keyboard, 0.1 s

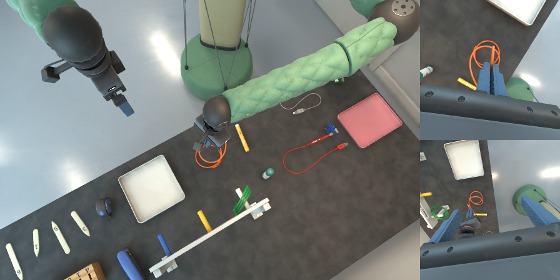R -224 590 301, 1 100 1, -56 0 83, 110. L -12 887 264, -16 98 -12, -69 -2 73, 4. Camera 1896, 0 96 29, 100 0 0

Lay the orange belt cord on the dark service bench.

L> a1 f21 w5 i1 l1 x3
